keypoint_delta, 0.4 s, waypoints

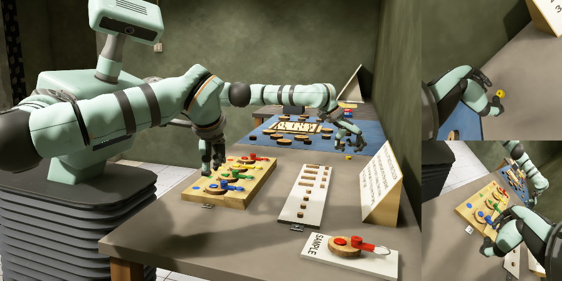R 5 234 696, 0 100 0, 38 0 92, 16, tips 14 20 91, 14 59 92, 5 37 63. L 441 295 1099, 0 100 0, -98 0 21, 15, tips 14 -20 90, 14 -59 92, 5 -36 62. Base. Camera 1118, 0 23 97, 100 -1 0

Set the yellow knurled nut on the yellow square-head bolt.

R500500500502500504498500496t500500500i500500500m500500500 L498525499497500502505500496t500500500m500500500 B500500500
